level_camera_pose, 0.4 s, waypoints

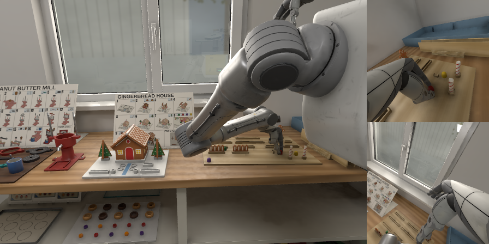R 388 -114 922, -30 94 13, -20 -19 96, 104, tips 9 -10 133, 25 112 135, 7 113 135, -11 113 131. L 432 405 915, 27 94 -21, -66 2 -75, 5, tips 16 -34 135, 17 -63 137, 7 -47 80, -11 -44 72. Base. Camera 1281, -1 27 96, 100 2 0
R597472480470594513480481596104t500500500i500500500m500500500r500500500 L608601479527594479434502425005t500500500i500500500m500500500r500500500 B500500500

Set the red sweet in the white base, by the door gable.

L608600479527594479434502425000t501489496i502511495m500500496r500500496
